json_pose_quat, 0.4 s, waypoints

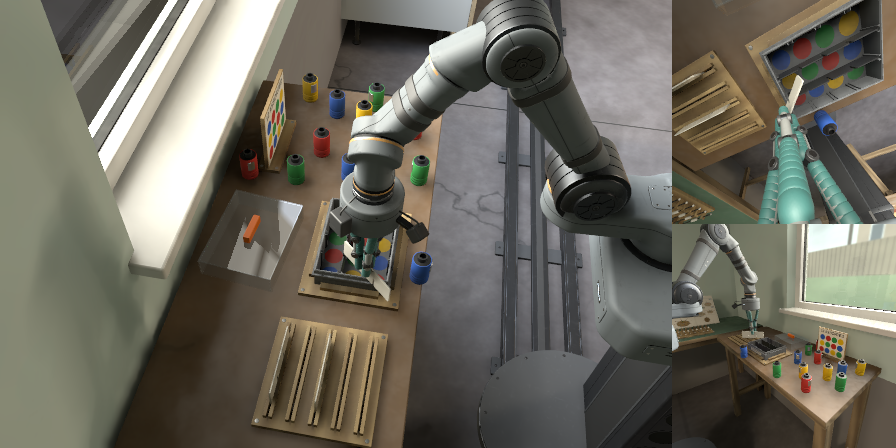R 533 66 108, 1 0 -100, 29 -96 0, 7. Base. Camera 473 742 1046, 11 -63 -77, -98 -19 1
{"arm": {"position": [0.533, 0.066, 0.108], "rotation": [0.000, -0.989, -0.146, -0.004], "gripper": 0.007}, "base": [0.000, 0.000, 0.000]}

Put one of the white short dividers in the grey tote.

{"arm": {"position": [0.551, -0.033, 0.104], "rotation": [-0.005, -0.920, -0.392, -0.003], "gripper": 0.000}}
